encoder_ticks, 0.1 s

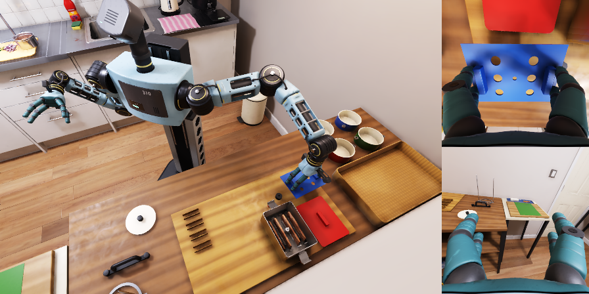R joints -20 4 75 144 -72 89 -143, 305 -352 1092, 86 50 -13, 52 -83 19, 112, tips 19 -66 131, 19 66 131, -19 66 131, -19 -66 131. L joints 70 129 -95 84 -74 71 -92, 101 704 907, 0 0 -100, 73 -69 0, 112, tips 19 68 130, 19 -70 129, -19 -70 128, -19 68 130. Torso joints 682. Base. Camera 646 542 1706, -57 -22 -79, -36 93 -1
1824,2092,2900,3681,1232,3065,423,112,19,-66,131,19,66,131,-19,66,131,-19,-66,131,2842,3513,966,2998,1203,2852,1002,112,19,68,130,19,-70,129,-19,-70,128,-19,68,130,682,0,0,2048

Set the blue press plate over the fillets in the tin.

1824,2092,2899,3682,1232,3065,424,112,19,-66,131,19,66,131,-19,66,131,-19,-66,131,2799,3493,1077,3002,1209,2925,1196,108,19,57,133,19,-50,135,-19,-56,133,-19,52,135,683,0,0,2048
